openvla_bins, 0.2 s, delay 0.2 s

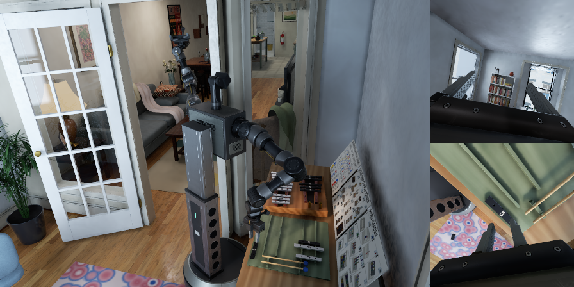R 210 508 1646, 6 91 41, 66 27 -70, 32. L -254 -756 2142, -4 9 -100, -100 8 5, 110. Base. Camera 1241, -6 -91 -40

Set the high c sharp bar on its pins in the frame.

129 135 131 125 92 113 74 128 128 128 128 128 128 255 128 128 128
